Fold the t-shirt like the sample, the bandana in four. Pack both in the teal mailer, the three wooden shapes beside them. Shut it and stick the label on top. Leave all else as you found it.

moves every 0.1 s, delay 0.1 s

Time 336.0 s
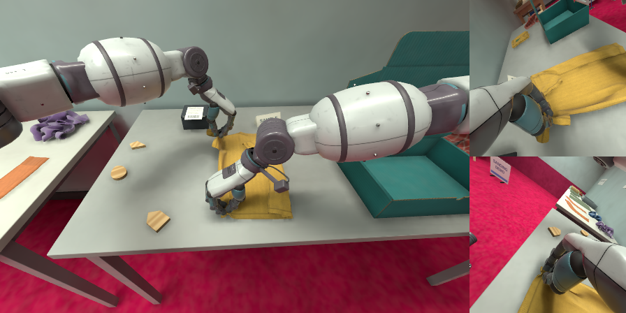C542 R494617323502600500400502494000t523553650i530570653m506567651e625525310 L484599391479597493406478474000t522447651i529431654m506434652e393533310 E495542

R503503500i499484494
Rm500497499
Rt502518493i499483494
Rt502518493
R501504501
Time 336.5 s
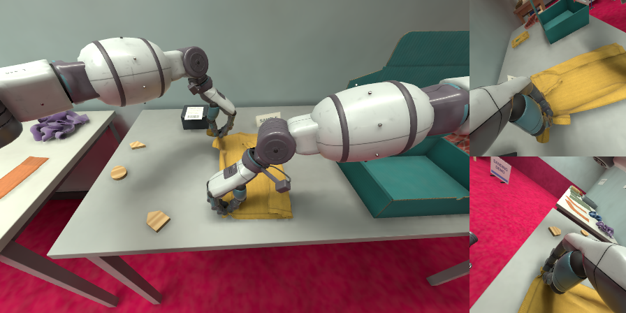C542 R494617323502600500400502494000t523552650i530569654m506566651e625525309 L484599391479597493406478474000t522447651i529431654m506434652e393533310 E495542

Rt502519492i499483493m501497499
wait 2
Ri498483493
R501502500500500501500 L501499500
R502500500499501504500 L502497500500501501500
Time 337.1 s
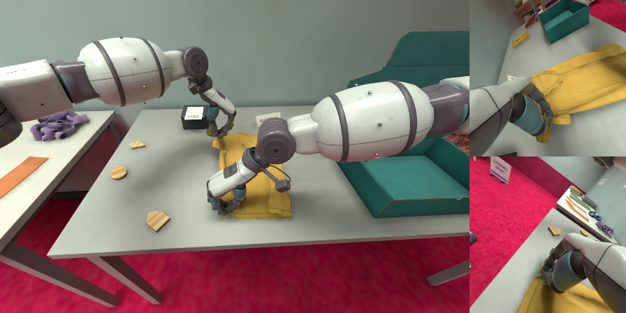C542 R495617323502600500400502494000t523552651i531569654m507566652e626525309 L484599391479597493406478474000t522447651i529431654m506434652e393533310 E495542

R503498500499501506500 L508494500500503503500
R504496500500501506500m500496499 L516491500499506506500
R504494500500501506500t502520492 L523490499499508507500
R505494500500501507500 L525490499499508508500
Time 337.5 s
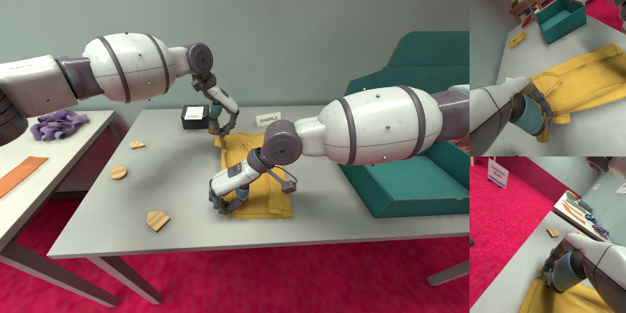C542 R495616322495600500400495496000t523552651i530569654m507565652e631528305 L489597391473596494406473479000t522447651i529431654m506434652e401530314 E495542

R505495500500500507500i499482493 L525492499499508508500
R505495500500500507500 L525494499498508508500e536488512
R505495499499500506500m500496498 L525497499499508507500e535489511
R506496499499501506500t502521491 L526498499500507507500
